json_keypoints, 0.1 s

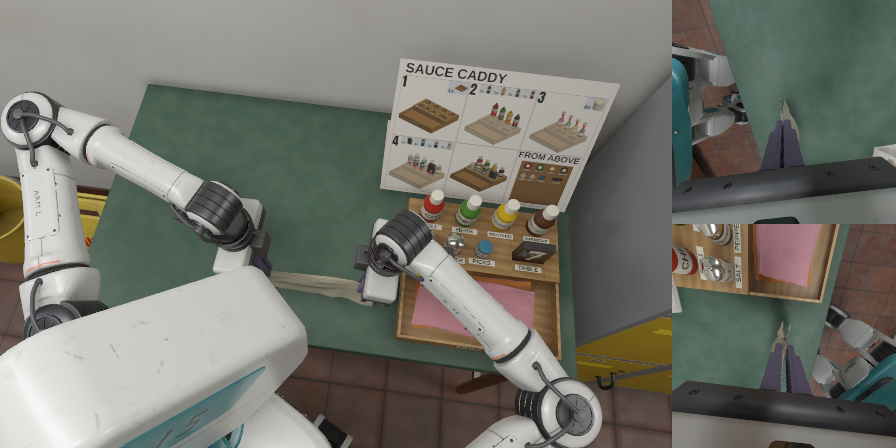R 395 -35 950, -5 13 -99, -91 -42 -1, 8. L 312 138 951, 7 -13 -99, 91 42 1, 2. Base. Camera 144 -129 1838, 33 21 -92, 57 -82 1
{"right": {"points": [401.5, -50.9, 1068.5, 407.6, -29.3, 949.8, 382.4, -40.8, 949.7]}, "left": {"points": [304.3, 153.8, 1070.1, 322.2, 142.7, 951.4, 302.5, 133.5, 951.3]}, "base": [0.0, 0.0, 0.000]}

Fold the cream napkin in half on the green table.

{"right": {"points": [398.6, -60.8, 1073.1, 403.7, -39.9, 954.3, 379.6, -51.0, 954.3]}, "left": {"points": [302.2, 143.6, 1075.9, 319.2, 131.7, 957.2, 301.0, 123.3, 957.2]}, "base": [-0.1, 0.0, 0.000]}
